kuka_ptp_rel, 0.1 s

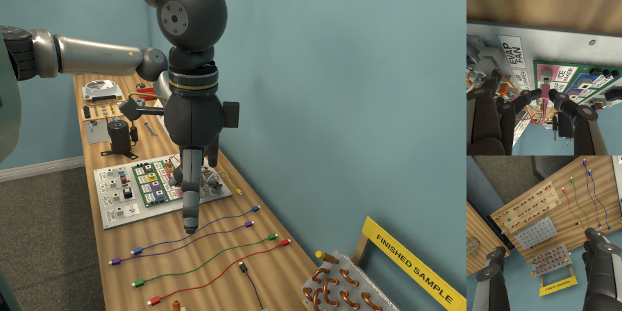R joints 141 20 -127 94 -72 46 65, 539 -146 523, 0 0 -100, 0 100 0, 126, tips 0 -75 145, 23 74 147, 0 74 147, -23 74 147. L joints 81 36 -131 81 -76 -11 165, 433 451 70, -22 51 -83, -91 -41 -1, 6, tips 0 15 143, 23 -76 146, 0 -9 144, -23 -77 145. Torso joints 925. Base. Camera 574 -517 807, 4 85 -53, 100 -2 5

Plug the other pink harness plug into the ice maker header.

L: PTP_REL {A1 0.05, A2 0.30, A3 0.03, A4 0.24, A5 0.26, A6 -0.13, A7 -0.12}
L: GRIP(0.0)
